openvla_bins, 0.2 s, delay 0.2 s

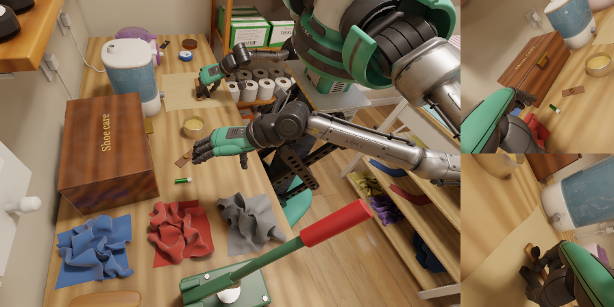R -97 -264 966, -21 24 95, -95 19 -26, 13, tips 16 28 124, 15 67 126, 7 45 63, -11 43 56, -22 42 51. L -21 14 576, -18 60 78, 96 28 1, 96, tips 15 12 123, 21 -106 124, 4 -106 125, -13 -107 122, -28 -104 102. Base. Camera 614, 10 -62 -78

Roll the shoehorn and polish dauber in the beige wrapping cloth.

130 124 123 128 128 128 35 127 127 128 128 128 128 128 127 132 128 128 130 128 128 131 128 128 128 128 128 128 255 128 128 128 128 128 128 128 128 128 128 128 128 128 128 128 128 128 128
